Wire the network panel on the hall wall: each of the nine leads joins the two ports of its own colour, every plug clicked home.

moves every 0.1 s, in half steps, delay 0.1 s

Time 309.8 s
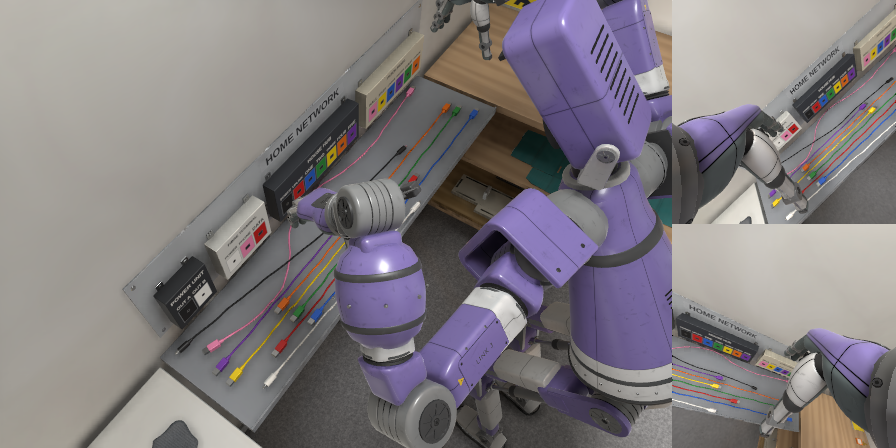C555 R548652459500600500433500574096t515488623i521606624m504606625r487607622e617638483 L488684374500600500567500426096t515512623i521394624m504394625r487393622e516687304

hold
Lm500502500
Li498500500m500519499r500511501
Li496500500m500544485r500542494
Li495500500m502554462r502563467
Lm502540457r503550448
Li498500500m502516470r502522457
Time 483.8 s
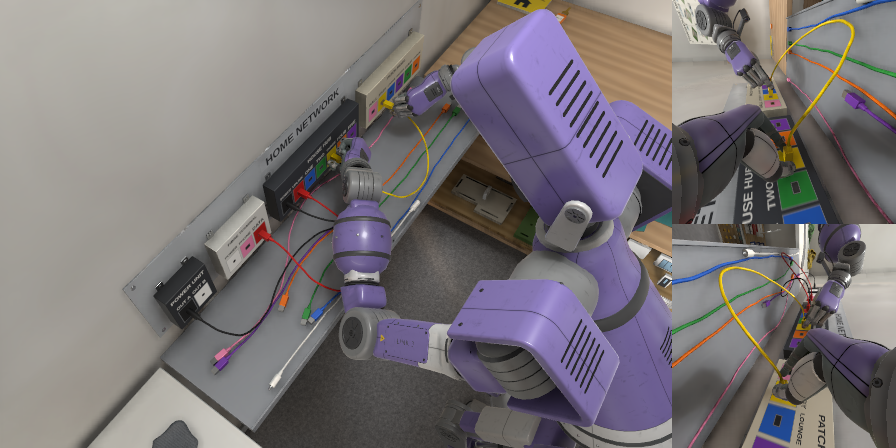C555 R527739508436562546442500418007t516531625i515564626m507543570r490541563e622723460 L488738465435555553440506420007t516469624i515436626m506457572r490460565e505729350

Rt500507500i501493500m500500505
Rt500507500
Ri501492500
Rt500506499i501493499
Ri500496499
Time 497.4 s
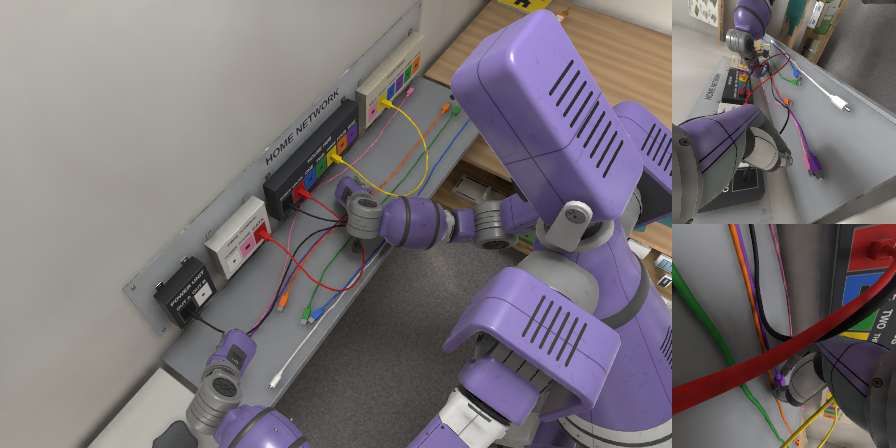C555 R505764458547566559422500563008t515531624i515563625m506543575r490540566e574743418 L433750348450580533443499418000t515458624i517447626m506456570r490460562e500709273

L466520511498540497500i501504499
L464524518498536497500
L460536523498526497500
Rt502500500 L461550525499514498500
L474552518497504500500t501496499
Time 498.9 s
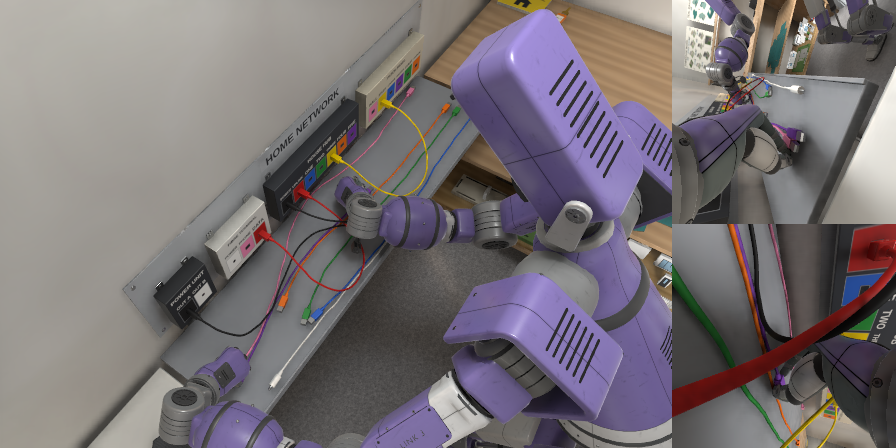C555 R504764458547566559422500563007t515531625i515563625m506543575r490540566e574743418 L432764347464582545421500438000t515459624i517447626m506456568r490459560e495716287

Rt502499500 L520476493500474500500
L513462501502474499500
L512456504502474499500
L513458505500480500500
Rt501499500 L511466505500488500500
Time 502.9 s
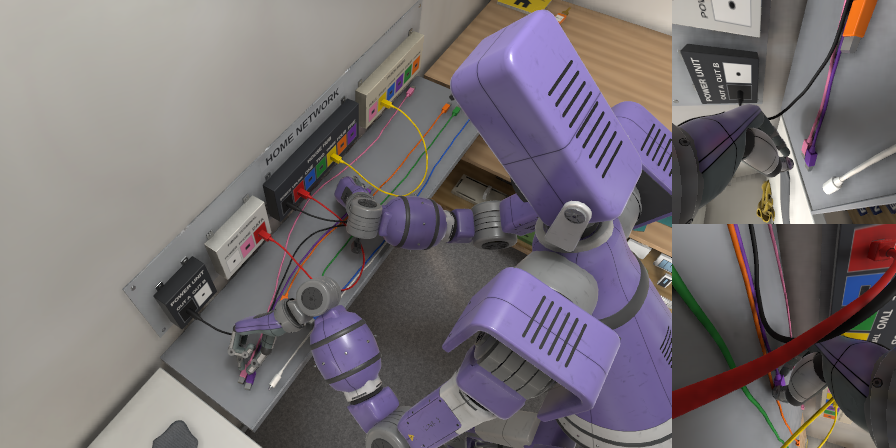C555 R504764458547566559422500563008t515530625i515563625m506543575r490540566e574743418 L444755345469566431591500459000t515463624i516444626m506457574r490460566e516743306

hold
hold
hold
Rt501499500 L503504508t501501500i500498500
L507510517
R501502502 L507514524498500501500t500501500
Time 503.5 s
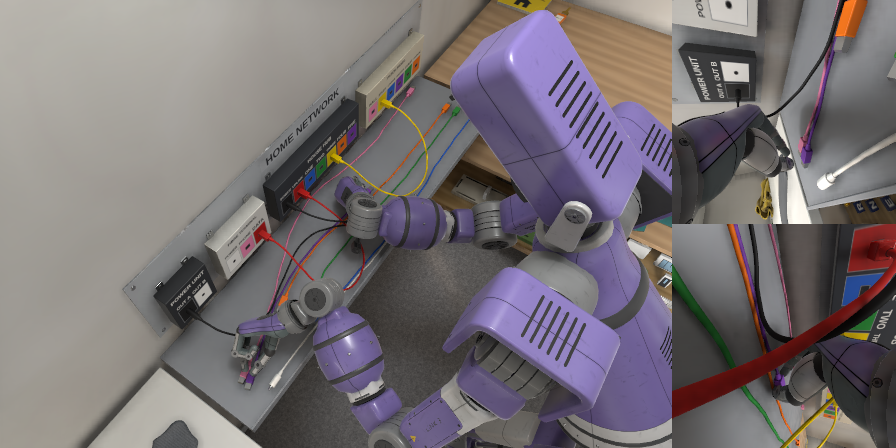C555 R504764458547566559422500563008t515530625i515563625m506543575r490540566e574743418 L445757345470566431591500460000t515463624i516444626m506457574r490460566e517744306

R501502502500502500500 L509518528
L509522523
R500502503 L507526517
L502526510
R502502503 L499522506
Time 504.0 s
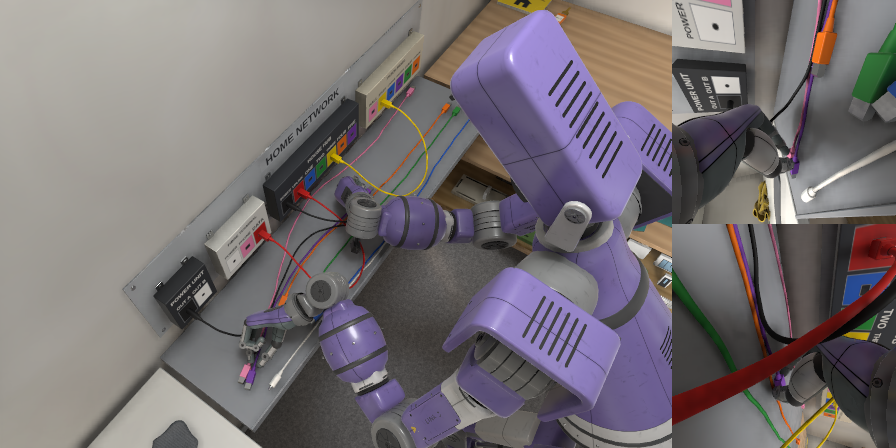C555 R504765458548566558423500563008t515530624i515563625m506543575r490540566e574743418 L447762351470565431592500460000t515464624i516442626m506457574r490460566e519745311

L497514502
R501504502 L494508502
hold
L497504500i499499500
hold
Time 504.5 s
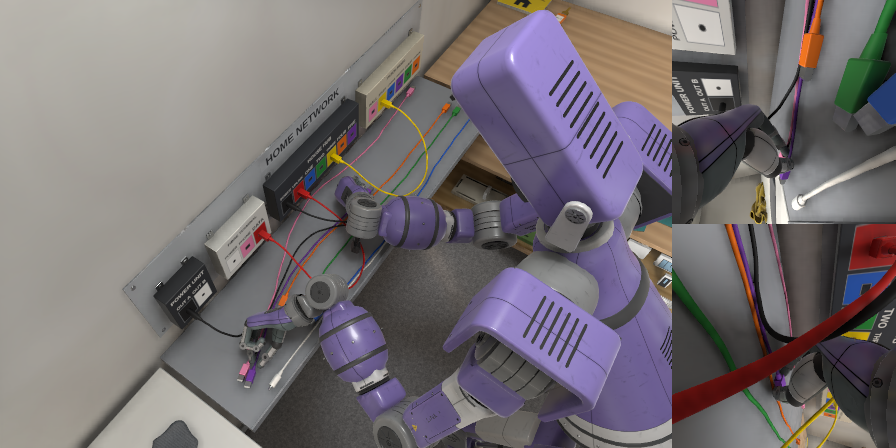C555 R505765458548566558423500563008t515530624i515563625m506543575r490540566e574743418 L446765352469565431592500460000t515464624i516444625m506457574r490460566e520746312

hold
Lt500503500i499495501
Lt500509500i498488500
Li498485500
Rt503499500 Li498486500
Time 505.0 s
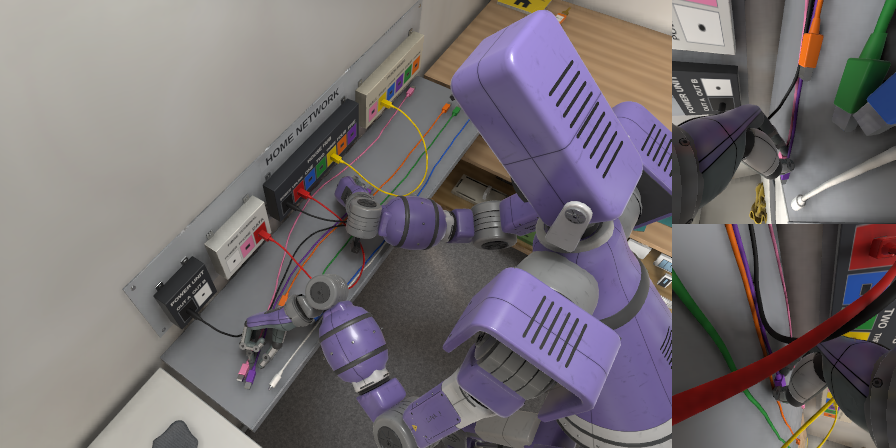C555 R505765458548566558423500563008t514530624i515563625m506543575r490540566e574743418 L446765352469565431592500460003t515467624i516441625m506456574r490460566e520746311

Li499491500
Rt503500501
hold
L497500495i500500501
L496500491i500501501
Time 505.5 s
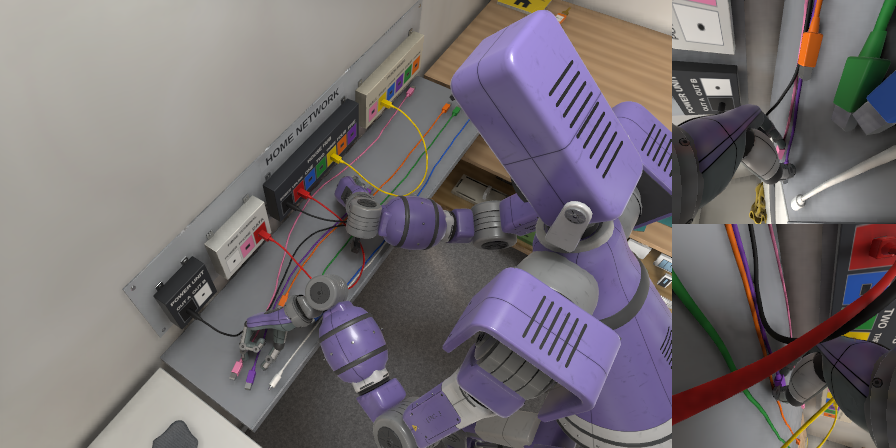C555 R505765458548566558423500563008t515530625i515563625m506543575r490540566e574743418 L446765352469565431592500460015t515472624i514428625m506456574r490460566e520746311

L496502483i500503501
L496502481i500504500
Rt503500500 L495502479i501505500
L495500479
L496500483i501504499
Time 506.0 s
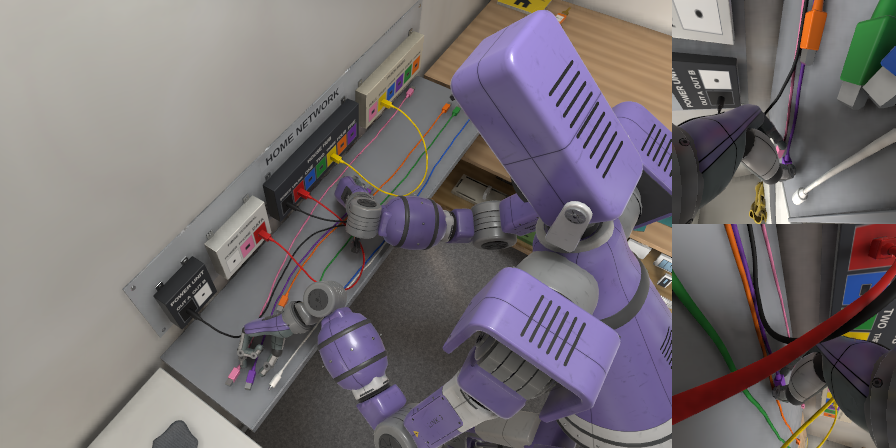C555 R505765458548566558423500563008t515530625i515563625m506543575r490540566e574743418 L445765348469565431591500459014t515473624i514430626m506457574r490460566e520745308

L496502488i500504499
L497502492
Li500502500
hold
Rt503500499
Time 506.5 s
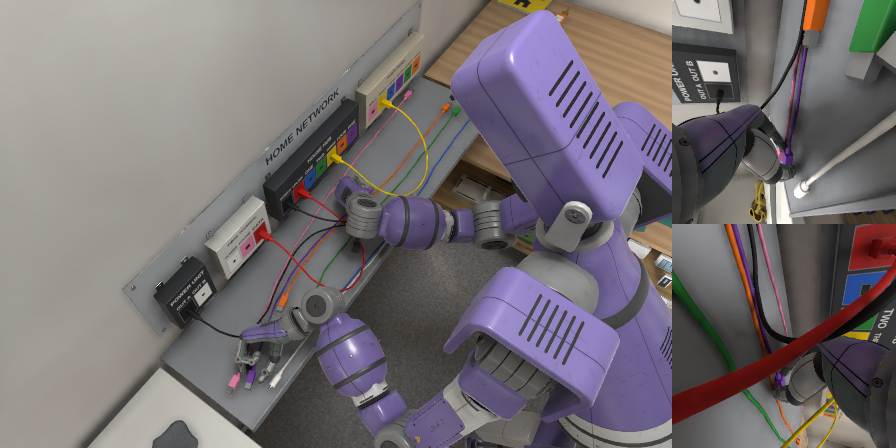C555 R505765458548566558423500563008t515530625i515563625m506543575r490540566e574743418 L445765345469565431591500460012t515473624i515434625m506457574r490460566e520745306

Rt502504499i500498500 Lt500498500i500503500
Rt501505500i500496500 Lt500495500i500505500
Rt500504500
Rt501505500i501496500 Lt500496500i501506500
Rt501505500i500496500 Lt501496500i501506500
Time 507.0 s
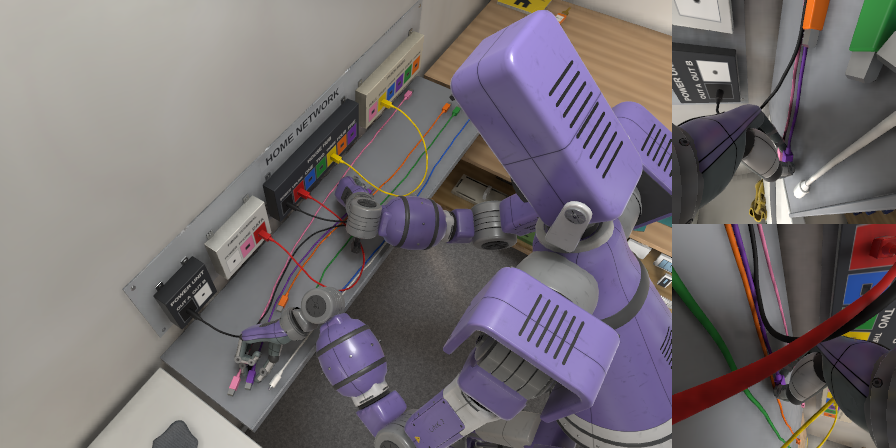C555 R505765458548566558423500563005t514532624i516560625m506543574r490540566e574743418 L445765345469565431591500460006t515469624i515438626m506457574r490460566e520745306

Rt501503499i500498499 Lt500496500i501506500
Rt502511497i501490497m500500498r500500498 Lt500499500
Rt503518494i503484494m500500497r500500497 Lt501492498i502510497m500500499r500500499
Rt503520494i503482494m500500497r500500497 Lt501485495i503517494m500500497r500500497
Rm500500497r500500497 Lt502481494i504521492
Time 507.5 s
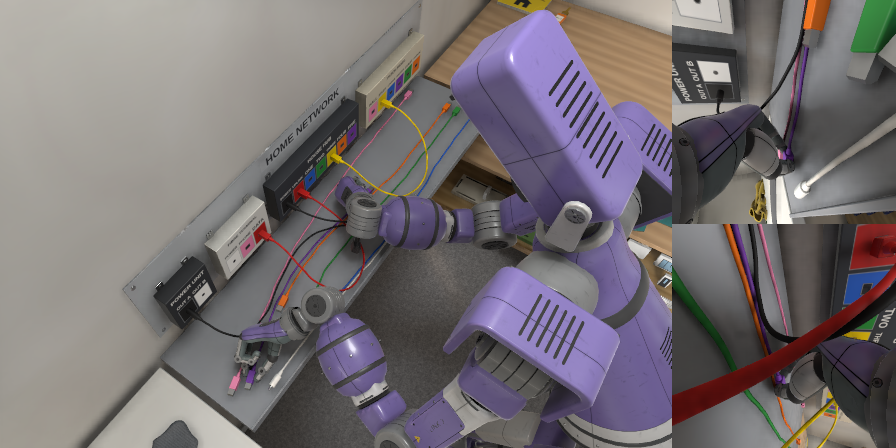C555 R505765458548566558423500563001t513534624i516558625m506544572r490540564e574743418 L444765345469565431591500460002t515466625i516441626m506457573r490460566e520745306

R500500500m500500497r500500497 L503500500m500500497r500500497
R498492497m500500497r500500497 L509490503t502482494m500500497r500500497
R494482492i503482493m500500497r500500497 L518478505m500500497
R490470490 L525458504m500500497r500500497
R489464488m500500497r500501497 L531446505t504487496i498514495m500500497e492496503
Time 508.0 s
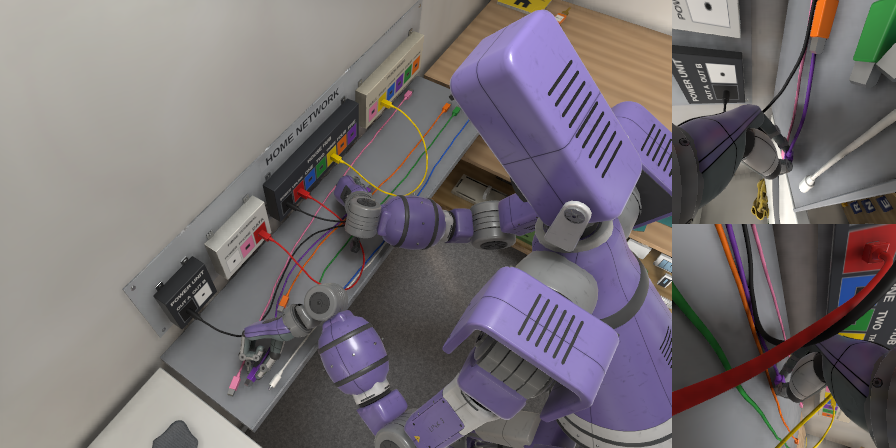C555 R504762457548566558423500563001t513535625i516558626m506544568r490541559e573743418 L447761345469565431591500460000t512465624i520443626m506456568r490460561e520745306

R487458485 L538432510t504492498i497509497m500500497r500499497e489494508
R486452483m500500497e475482510 L547424511t504491497i498511496m500500497e498502526
R485446481m500500497r500501499e471476518 L556420514497502500500t503489497i501514495r500499498e521516551
R485444481e468474517 L564424519497504500500t502486496i502515495m500499498r500499498e540526567
R486446483e470474516 L572450526500512500500t502484495i503516494r500499499e558528562
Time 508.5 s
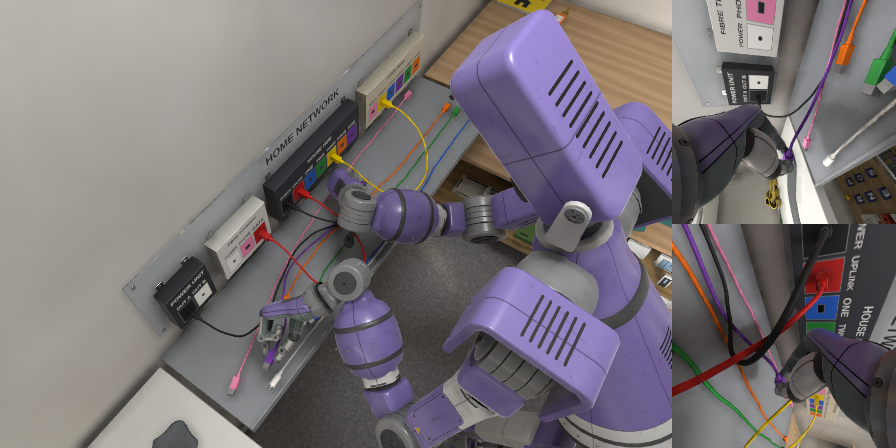C555 R500750453548566558423500563001t513535625i516558626m506544564r490542556e568739420 L459742348468565431591500458002t513467625i516443626m507456564r490459557e521746311

R490450485e472474519 L574480529500518500500t502482494i503518493m500499499r500499499e560524534
R493456490e480478517 L565504527497520500500t503480493i504519492
R498464497500498500500 L550518526499520498500t503480493r500499500
R499482498 L526516516500512500500t503483495i502516494r500499500
R500494500 L509508506t504490498i496509497
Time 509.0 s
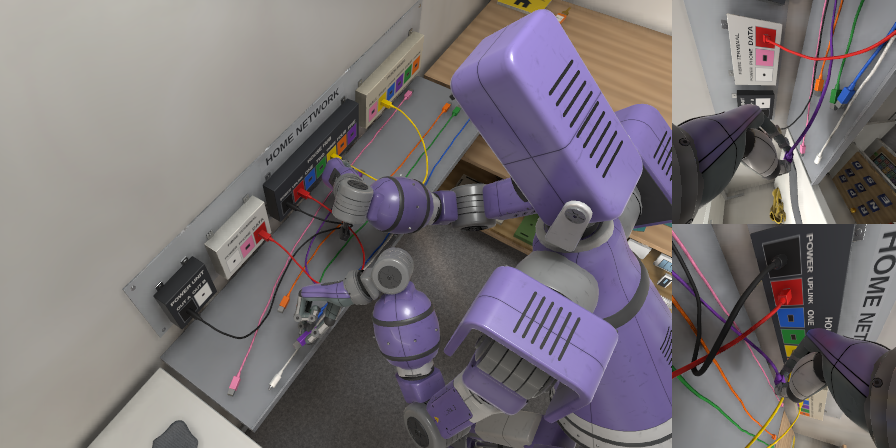C555 R498739451547566559422500562001t513535625i516558626m506544563r490542556e562733423 L475740355458565437583500444000t509464623i523445626m507455563r490457556e534751317

L500502500500500500500t506493499i495507497
L500500500t507493498i498509496
Lt506491498
Lt504490497
hold
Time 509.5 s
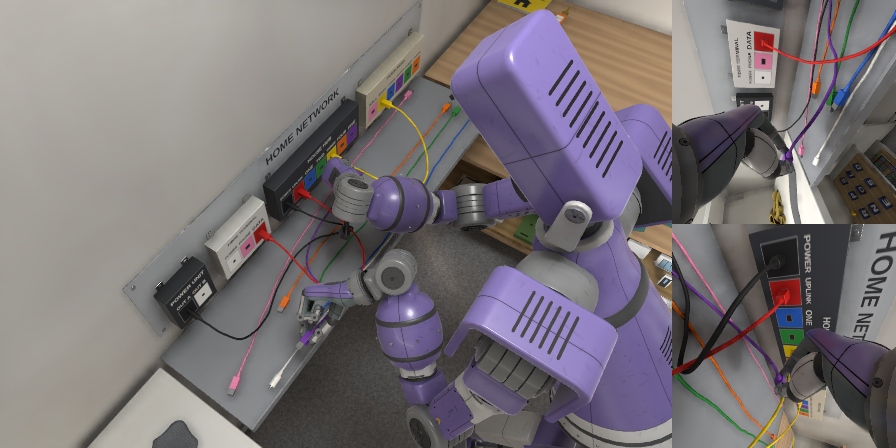C555 R498739451547566559422500563001t513535625i516558626m506544563r490542556e561733424 L475740356457565437583500444003t512467625i516444626m507455563r490457556e535751316

Lt502489497m500500501r500501501
R500498497 L501502502500502500500
R496486488500494500500 L518508515500512500500
R493470476500488500500e492492506 L538514530500526500500t501489497
R503458483500480500500e501492519 L549514542500534500500
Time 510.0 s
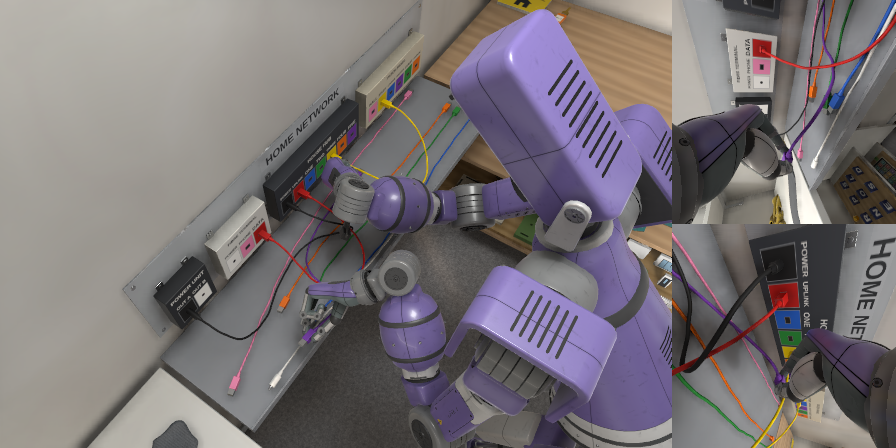C555 R498737449546566560420500560001t513535625i516558626m506544563r490542556e561733423 L477742358454565440579500439003t511467624i516443626m507455564r490458557e536751316

R517454503500474500500 L552512549500538500500
R530470525500468500500 L549506553500538500500
R537492540499464498500 L547502553500538500500
R541504545499462498500 L544498552500538500500
R541506542500462500500 L543496551499536498500
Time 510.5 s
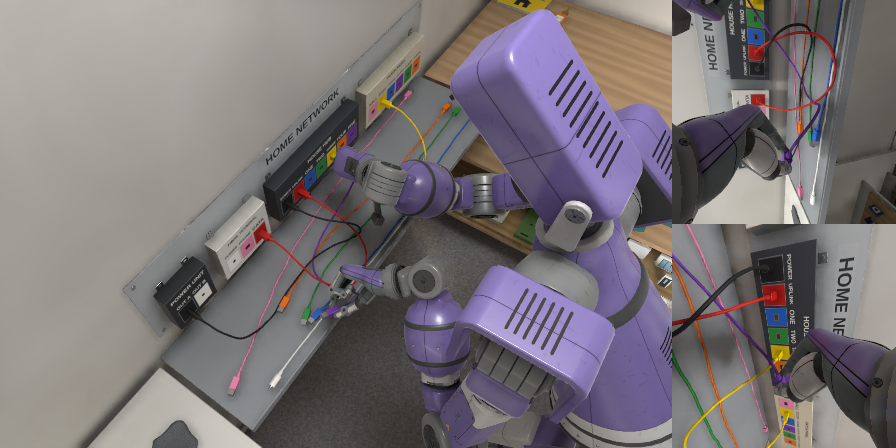C555 R503730453528566570407501537001t513535625i516558626m506544563r490542556e569734432 L489743372436565459554500416003t510467624i516443626m507455564r490458557e541752311

R543506543500462500500 L542496553500536497500
R541506545500464500500 L542496553502536499500e490498502
R540506543500464500500 L541498552500536500500
R541506542500462500500 L539498553500538500500t503489497i502510497
R538502537498462501500 L539496553502538499500t503490497i502509497m500500499
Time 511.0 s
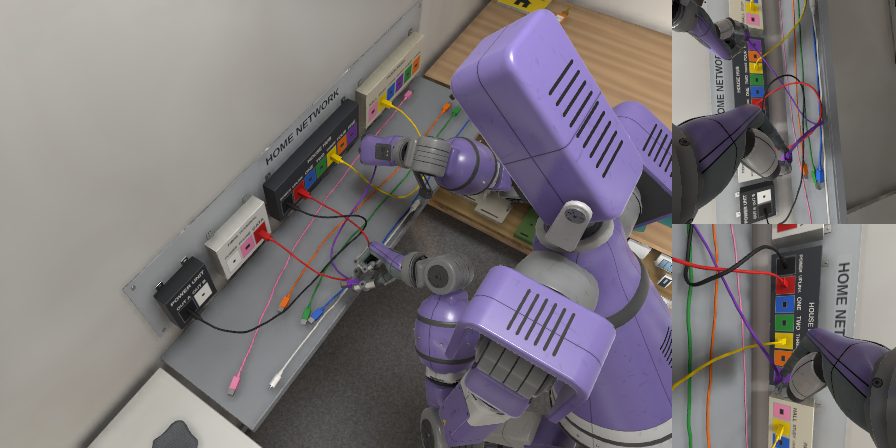C555 R513731465502566576400501503001t513535625i516558626m506544563r490542556e593737445 L500742386426565481524499403003t510467624i516443626m507455564r490458557e540752312

R536500534498462501500 L541496552502536499500
R533498530500462500500 L540496550500536500500
R533498530500462500500 L539496553500538500500
R532498532500462500500 L537496552499536498500
R532500532500462500500 L533494555500536497500
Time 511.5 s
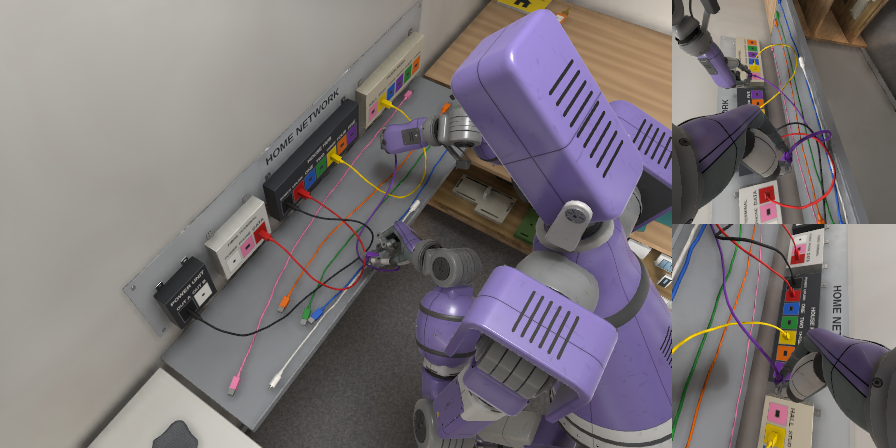C555 R521731473476565572405500468001t513535625i516558626m506544563r490542556e619729455 L511741402425565507490499400002t510467624i517444626m507455563r490458557e537752315

R532500532497462500500 L527492557502536499500
R532498532497462500500 L521490561500538500500t503489497i501510497
R532498532498462501500 L512488562500538500500t503487497i501512496r500499499
R532500532500462500500 L505486563502536499500t503486496i501513495
R535498536500462500500e539404517 L495482567502536499500t504484495i502515494
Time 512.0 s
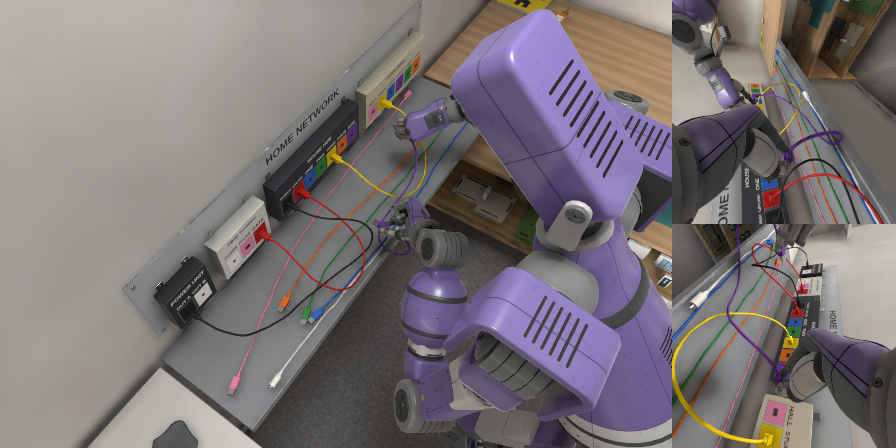C555 R529731481453566559422501437001t513535625i516558626m506544563r490542556e640707463 L516739418431565531458499409002t509466624i517444626m507455563r490457556e528749323

R537496540498464501500 L487478575500536500500t504482494i503517493e426462547
R539496541498470501500 L480474583499532498500t505481494i503518493e411446555
R539496541498476501500 L477474586500526497500e412434556
R535496536500484500500 L478476581502516499500e440444557
R529496528 L483480566500508500500
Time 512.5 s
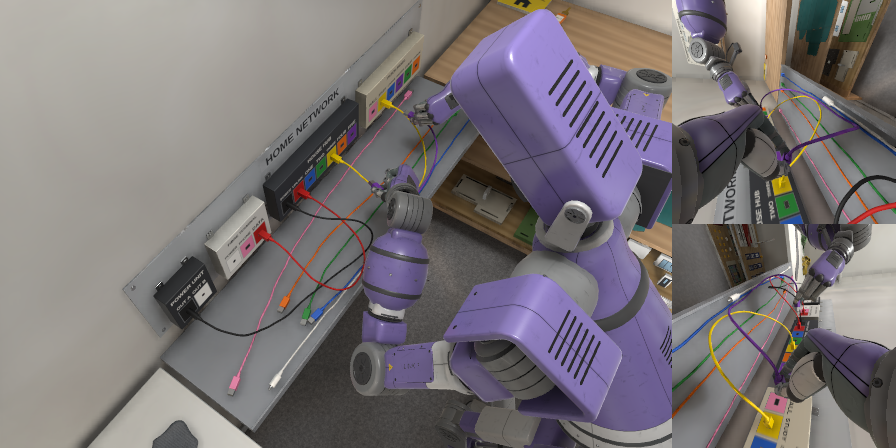C555 R538730491439566544441500419001t513535625i516558626m506544563r490542556e648694464 L513733440443566549435499424001t507466624i517444626m507455563r490457556e510738337

R523498523 L488484552
R517500517e507500495 L492488537t506484495i502515494
R510498510 L495494521t506486496i502513495
R504500502 Lt505491498i501508497
L500500500t506491498
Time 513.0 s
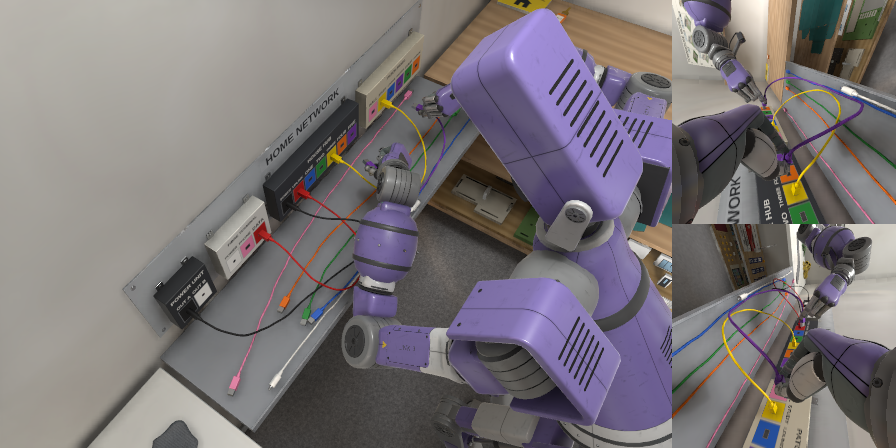C555 R543729496438566544442500418001t513535625i516558626m506544563r490542556e649695463 L510730450444566550433499426001t507466624i516444626m507455563r490457556e506731347

hold
hold
hold
B500496500
B500490500
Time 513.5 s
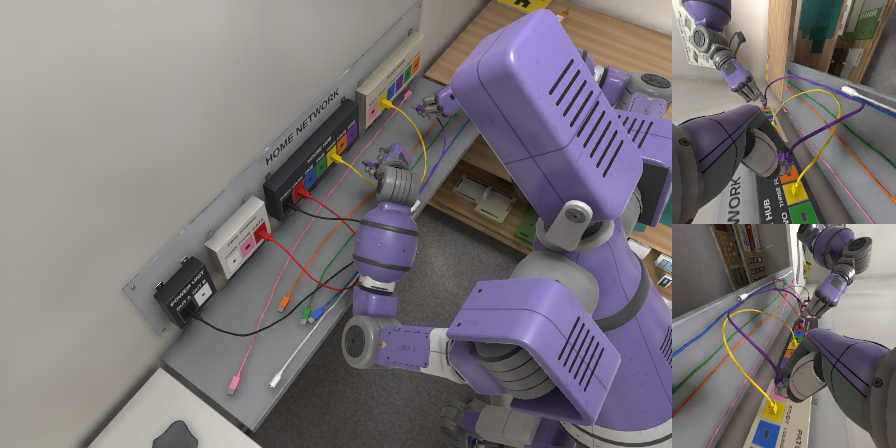C555 R543729496438566544442500418001t513535625i516558626m506544563r490542556e649695463 L510730450444566550433499426002t510467624i516443626m507455563r490457556e506731347

B500481499
B499474499
B499470499
B499469500
B500470499
